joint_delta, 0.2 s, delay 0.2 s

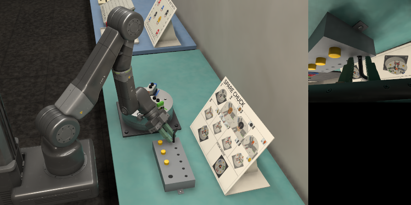R joints -30 55 118 -101 43 -10, 505 95 65, 53 -47 -71, 67 74 0, 24. Torso joints 509. Base. Camera 195 -969 1051, 17 79 -59, 98 -22 0

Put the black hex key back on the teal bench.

R499500499504501497476 B500500500
